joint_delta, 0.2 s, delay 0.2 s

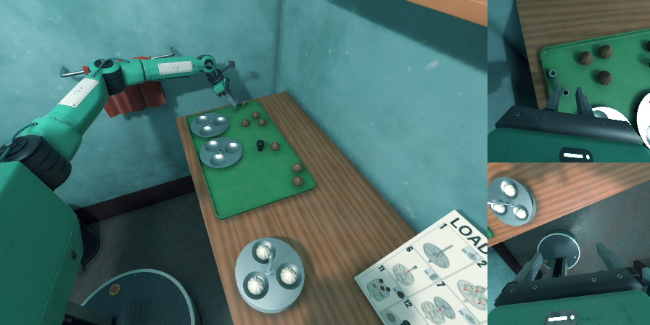R joints 124 51 -96 118 -62 98 -112, 451 -217 302, 0 0 -100, 0 -100 0, 110. L joints 97 81 -108 61 -63 55 -40, 598 764 71, 51 -11 -85, -21 -98 1, 29. Torso joints 525. Base. Camera 517 -195 706, 7 66 -74, 99 -16 -4

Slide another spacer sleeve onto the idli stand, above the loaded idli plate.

L496500500501501496500500 B500500500
